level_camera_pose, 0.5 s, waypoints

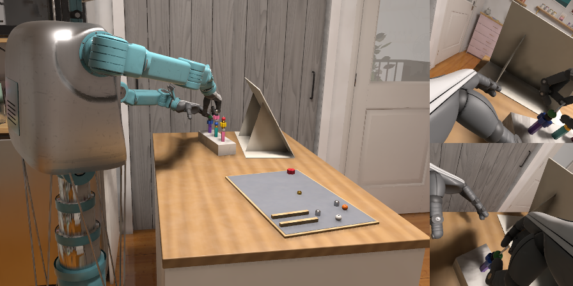R -13 347 1672, -14 98 11, 65 0 76, 13, tips 17 27 107, 17 67 108, 6 43 73. L -56 369 1758, 48 37 -80, -82 -12 -55, 96, tips 15 12 123, 21 -106 124, 4 -106 125. Base. Camera 463, 0 27 96, 100 -2 0
R497587668486598511565500576013t500500500i500500500m500500500 L486592689548537420418488445096t500500500i500500500m500500500 B500500500

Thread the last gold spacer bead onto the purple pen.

R500544661490598515583500556013m500500501
